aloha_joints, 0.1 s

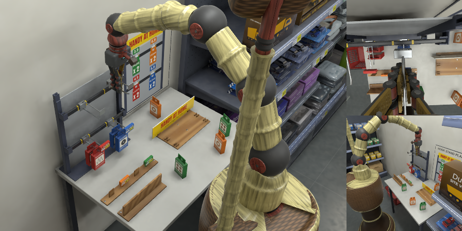R joints -16 23 23 72 0 60 -3, 681 182 384, 2 1 -100, 31 -95 0, 3. Torso joints 304. Camera -554 788 1447, 61 -44 -66, -54 -84 6
[-0.271, 0.406, 0.401, 1.257, 0.002, 1.048, -0.049, 0.02, 0.304]

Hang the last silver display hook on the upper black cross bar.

[-0.277, 0.431, 0.398, 1.236, -0.012, 1.043, -0.045, 0.00, 0.304]
